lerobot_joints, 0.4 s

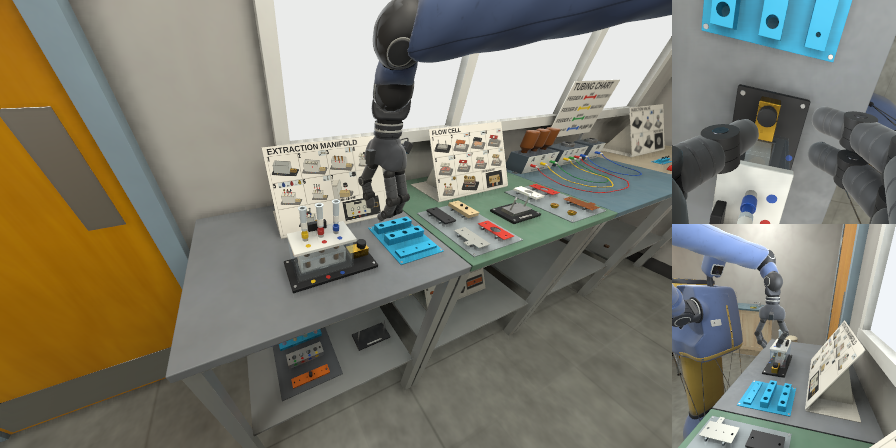R joints 136 31 -116 115 -74 35 -41, 655 -128 1077, 0 1 -100, -87 -50 0, 40, tips 0 -32 176, 15 31 178, -15 31 178. Torso joints 542. Base. Head -1 34. Camera 144 -7 1376, 82 -2 -57, -2 -100 0
{"j1.pos": 136.4, "j2.pos": 31.5, "j3.pos": -116.1, "j4.pos": 114.9, "j5.pos": -73.7, "j6.pos": 35.2, "j7.pos": -40.7, "grip.pos": 26, "thumb_x.pos": 0.0, "thumb_y.pos": -31.6, "thumb_z.pos": 176.3, "index_x.pos": 15.2, "index_y.pos": 30.8, "index_z.pos": 178.1, "middle_x.pos": -15.2, "middle_y.pos": 30.8, "middle_z.pos": 177.8, "t1.pos": 542.1, "forward.pos": 0.0, "left.pos": 0.0, "turn_left.pos": 0.0, "pan.pos": -1.3, "tilt.pos": 34.3}

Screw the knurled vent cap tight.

{"j1.pos": 142.9, "j2.pos": 33.0, "j3.pos": -118.2, "j4.pos": 112.2, "j5.pos": -77.8, "j6.pos": 41.3, "j7.pos": -47.5, "grip.pos": 26, "thumb_x.pos": 0.0, "thumb_y.pos": -31.7, "thumb_z.pos": 176.3, "index_x.pos": 15.2, "index_y.pos": 30.6, "index_z.pos": 178.1, "middle_x.pos": -15.2, "middle_y.pos": 30.9, "middle_z.pos": 177.7, "t1.pos": 541.8, "forward.pos": 0.0, "left.pos": 0.1, "turn_left.pos": 0.0, "pan.pos": -1.2, "tilt.pos": 34.3}
